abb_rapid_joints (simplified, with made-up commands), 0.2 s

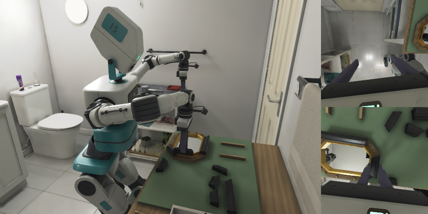R joints 115 36 -109 110 -72 80 80, 414 -136 79, 0 0 -100, -18 -98 0, 29. L joints 141 70 -121 105 -69 103 -147, 390 380 182, 0 0 -100, 0 -100 0, 124. Torso joints 272. Base. Camera 422 -1058 642, -12 93 -36, 99 12 -1
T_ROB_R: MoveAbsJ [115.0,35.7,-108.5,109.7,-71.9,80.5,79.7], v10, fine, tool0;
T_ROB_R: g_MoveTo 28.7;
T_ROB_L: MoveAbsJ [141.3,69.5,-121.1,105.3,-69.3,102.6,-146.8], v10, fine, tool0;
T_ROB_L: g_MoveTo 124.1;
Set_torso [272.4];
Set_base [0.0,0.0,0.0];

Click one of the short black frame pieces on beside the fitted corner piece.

T_ROB_R: MoveAbsJ [114.4,35.8,-109.1,110.4,-73.4,79.6,80.3], v50, fine, tool0;
T_ROB_R: g_MoveTo 0.2;
Set_base [0.2,0.0,0.0];
